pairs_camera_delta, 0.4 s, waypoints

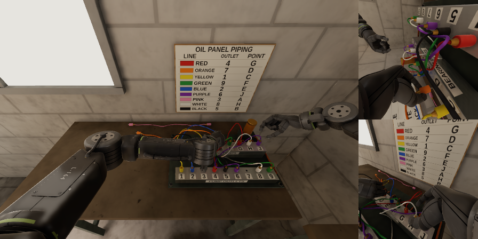R 349 52 525, -56 72 42, -25 -63 74, 17, tips 13 18 104, 13 60 105, 5 37 62, -8 34 55, -18 33 50. L 146 93 592, -14 -2 99, -98 14 -14, 5, tips 14 -27 105, 13 -52 105, 6 -37 56, -8 -35 51, -18 -34 46. Base. Head 0 42. Camera 570, 0 -74 -67

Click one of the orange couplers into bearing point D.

R: position x=+0 y=+0 z=+0 grip=-1 thumb thumb_x=+0 thumb_y=+0 thumb_z=+0 index index_x=+0 index_y=+0 index_z=+0 middle middle_x=+0 middle_y=+0 middle_z=+0 ring ring_x=+0 ring_y=+0 ring_z=+0 little little_x=+0 little_y=+0 little_z=+0 | L: position x=+2 y=+6 z=+9 rotation rx=+0.0 ry=-1.0 rz=+1.1 grip=-5 thumb thumb_x=+0 thumb_y=-4 thumb_z=-1 index index_x=+1 index_y=+5 index_z=-1 middle middle_x=+0 middle_y=+0 middle_z=+0 ring ring_x=+0 ring_y=+0 ring_z=+0 little little_x=+0 little_y=+0 little_z=+0 | base forward=+0 left=+0 turn_left=+0.0
